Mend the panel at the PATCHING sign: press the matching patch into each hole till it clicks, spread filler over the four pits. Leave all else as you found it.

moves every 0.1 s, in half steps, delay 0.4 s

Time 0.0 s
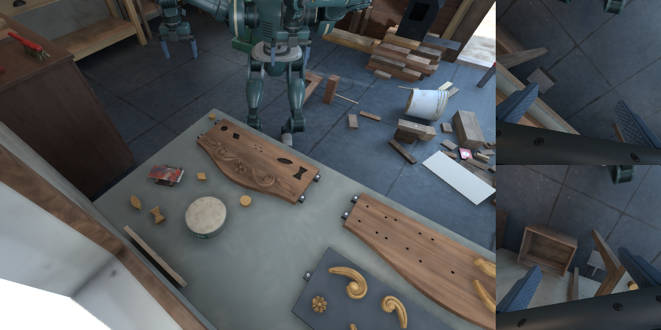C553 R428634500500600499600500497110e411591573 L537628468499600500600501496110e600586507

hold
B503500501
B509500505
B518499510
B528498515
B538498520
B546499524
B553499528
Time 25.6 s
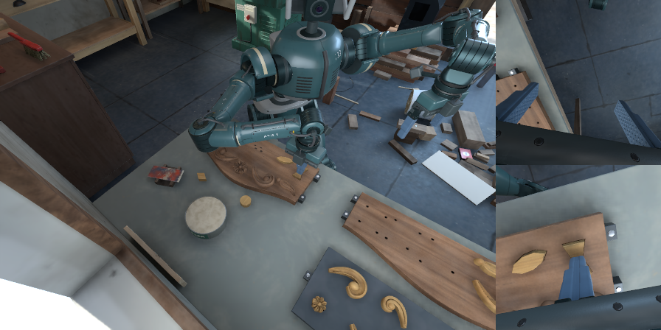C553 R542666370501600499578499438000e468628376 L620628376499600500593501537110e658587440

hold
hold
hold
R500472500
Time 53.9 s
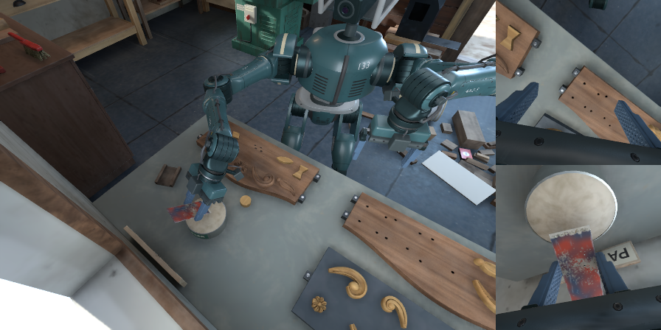C553 R460652326455582465560500420049e474621418 L584628349500600500597500476110e651587380

R500512500
R500512500
hold
hold
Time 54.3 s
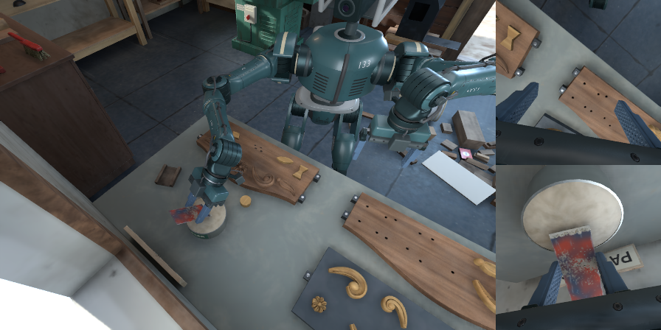C553 R460658326451579463560500420049e473623420 L584628349500600500597500476110e652587379

R501510502
hold
R501506502
R505492503503490500500
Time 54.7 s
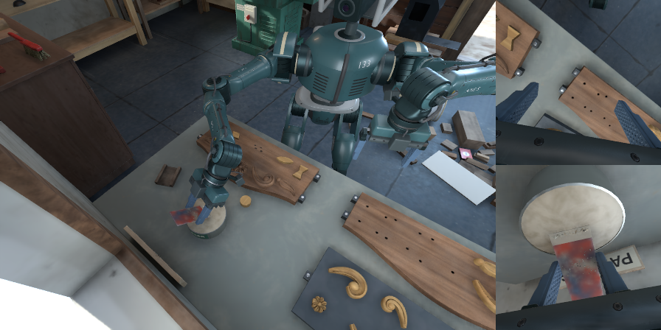C553 R460658326451579463560499420049e473623420 L584628349500600500597500476110e652587379

R511474509503480500500
R516466521500470500500
R523474535499462498500
R527488543502460499500
R528494544502460499500
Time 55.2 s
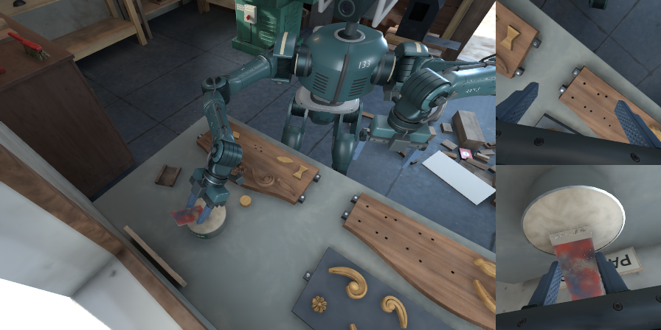C553 R461656327453579460565501424049e471622422 L584628349500600500597500476110e652587379

R528498544502460499500e465498563
R528500544502460499500
R530500546502460499500
R531500547502460499500
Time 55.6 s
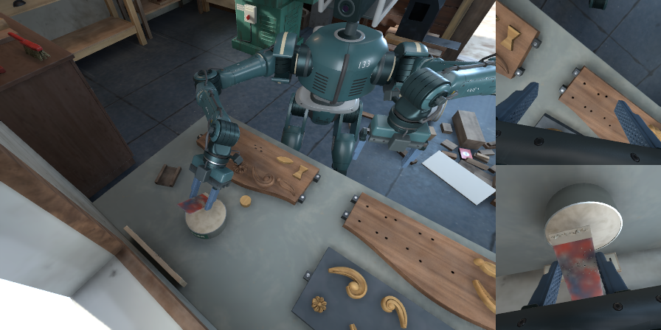C553 R466652335466579449584500446049e462623434 L584628349500600500597501476110e652587379

R530502549500460500500
R531500547499460498500
R531500547500462497500
R530500549502460499500
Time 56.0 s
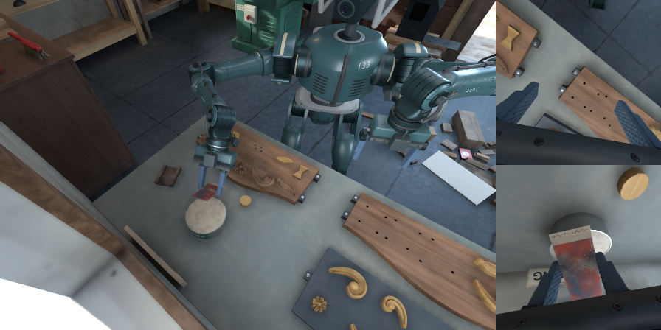C553 R472652345483579441596500472049e456623447 L584628349500600500597500476110e652587380

R530500549502460499500
R530500549500460500500
R530500549500460500500
R531500550502460499500
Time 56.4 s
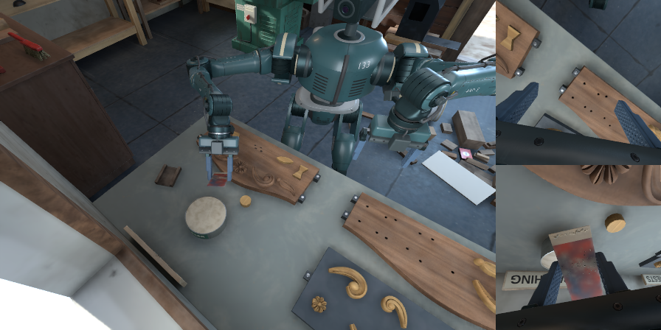C553 R479652356500579439600500501049e453624458 L584628349500600500597501476110e652587379

R532500552502460499500
R531500550500460500500
R529500551500460500500
R528504553502460499500
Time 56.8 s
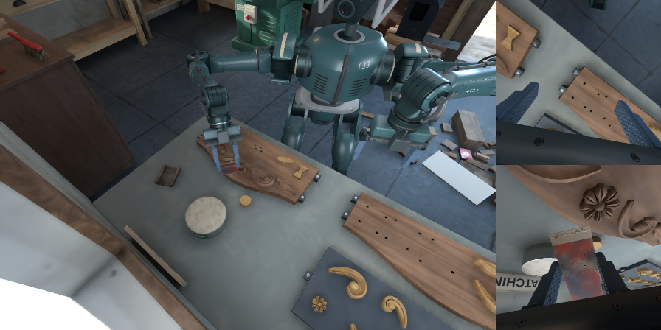C553 R485652366518579442596500530049e452625468 L584628349500600500597501476110e652587379

R531506553502460499500
R529506551500460500500
R525514547500460500500
R520520538500466500500
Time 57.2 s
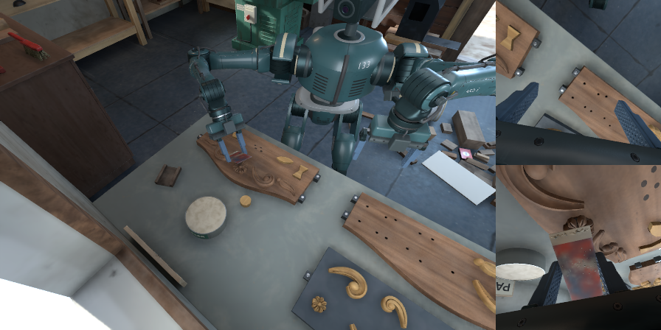C553 R491653377534579449583500556049e452625475 L584628349500600500597501476110e652587379

R511516522500478500500
hold
hold
hold
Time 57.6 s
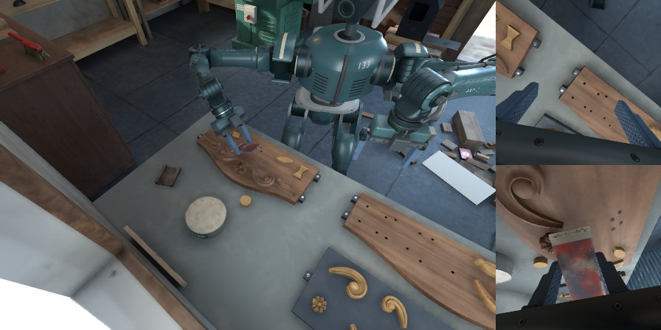C553 R497656388547579461563500578049e452625480 L584628349500600500597500476110e652587379

R520502514
R539506529
R551512540501500502500
R554518540
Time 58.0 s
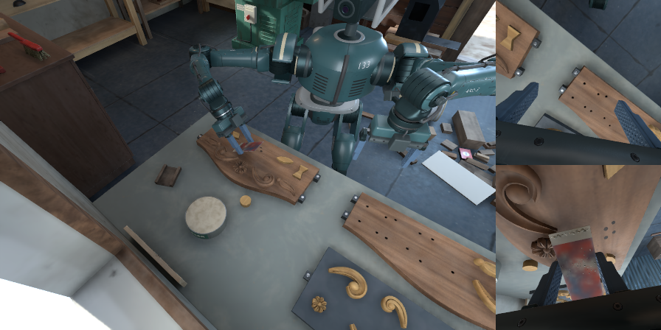C553 R497656388548579462562500579049e452625480 L584628349500600500597500476110e652587379

R539522529503500500500
R519524515503500500500
R504522505
R501518502
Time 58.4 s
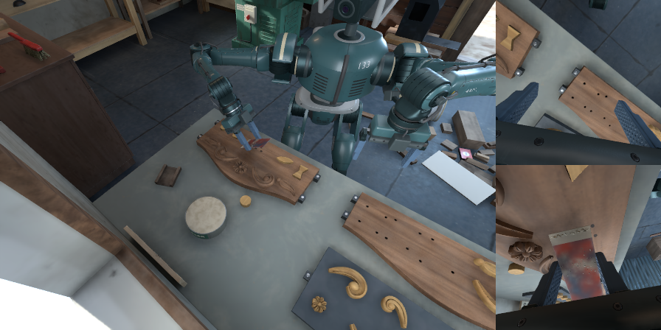C553 R508659396547580463562500579049e452625484 L584628349500600500597500476110e652587379

R500510500
hold
R500508500
hold
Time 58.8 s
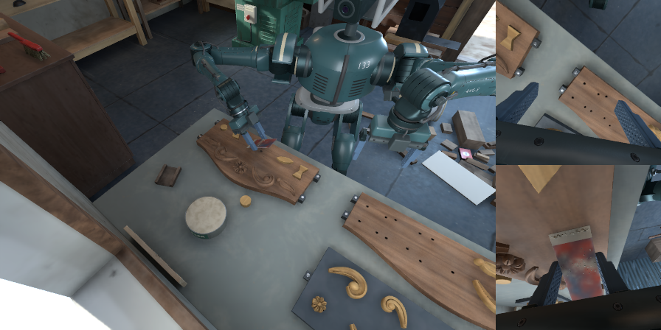C553 R509663397547580463562500579049e452625485 L584628349500600500597500476110e652587379

R500506500
R509504492500500497500
R522504483499500496500
R530502476
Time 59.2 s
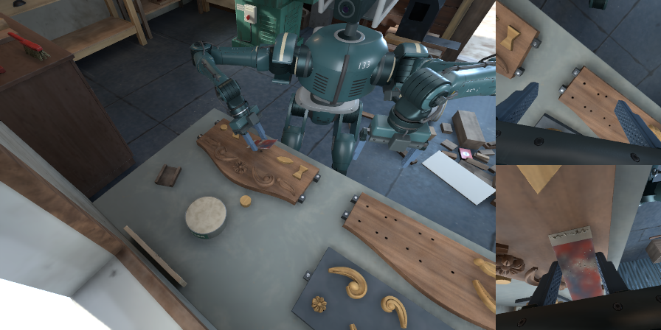C553 R510663397546580463562501579049e452625485 L584628349500600500597501476110e652587379

R530502476
R528502478e498500462
R530502476e498498462 Le500494500
R530502476
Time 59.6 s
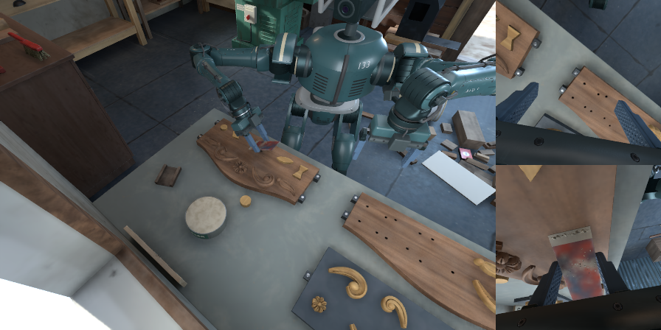C553 R513663394547580462562500579049e452626481 L584628349500600500597500476110e652587379

R528502478
R528502478
R526500478
R514492488
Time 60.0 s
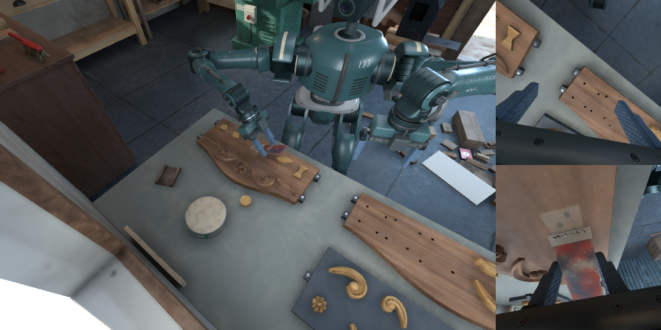C553 R519663390547580462562500579049e452626473 L584628349500600500597500476110e652586379

R498484501
R473482521
R452488537
R437498550
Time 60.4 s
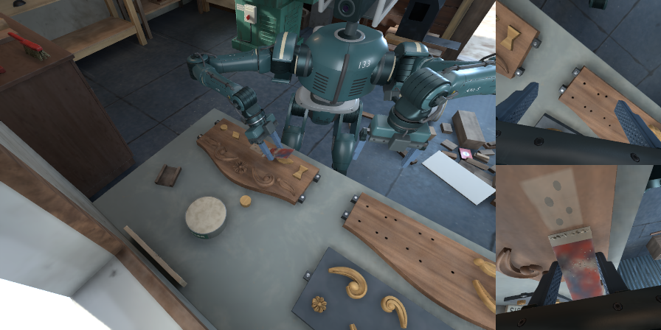C553 R524663386548580463562500579049e452627466 L584628349500600500597500476110e652586380

R436508551
R457516536500500500500
R486520512
R511514491
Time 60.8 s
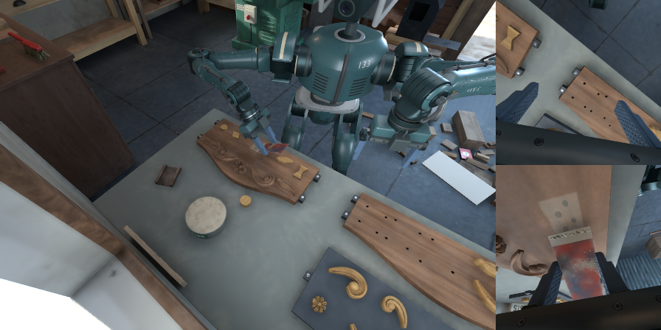C553 R515660393548579462562500579049e452625478 L584628349500600500597500476110e652586380

R523506480
R528502478
R530502476
R530502476
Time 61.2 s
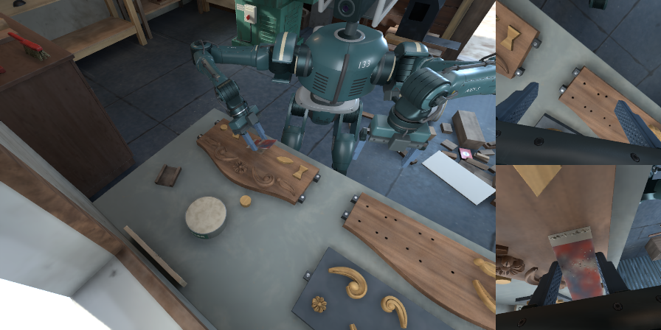C553 R511663396547579462562500579049e452624485 L584628349500600500597501476110e652586380

R530502476
R530502476
R530502476
R530502476e500500460
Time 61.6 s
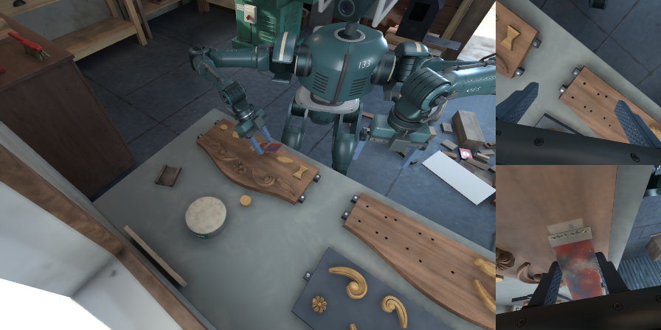C553 R516663392547580462562500579049e452626477 L584628349500600500597500476110e652586380

R528500478
R516492488
R498482501
R473480521
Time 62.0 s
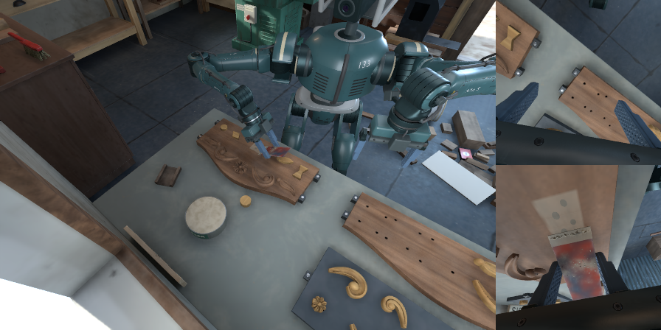C553 R522663387548579462562500579049e452627469 L584628349500600500597500476110e652586380

R452488537
R437500550
R436508551
R457516536
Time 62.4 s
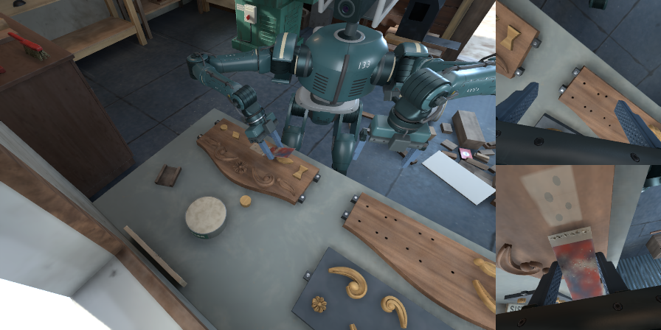C553 R521661388548579462562500579049e452626469 L584628349500600500597500476110e652586380

R486520512
R509516492
R524506482
R528502478
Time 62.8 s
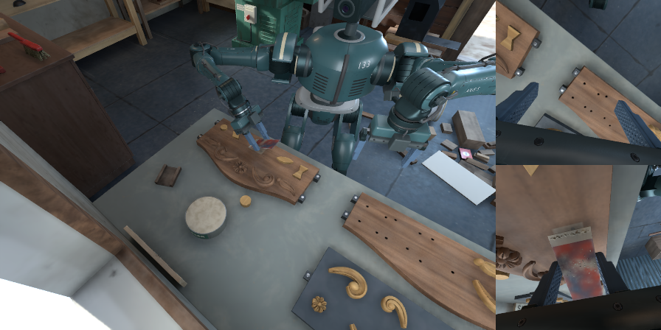C553 R509662397548579462562500579049e453625486 L584628350500600500597500476110e652586380

R530502476
R530502476
R530502476
R530502476
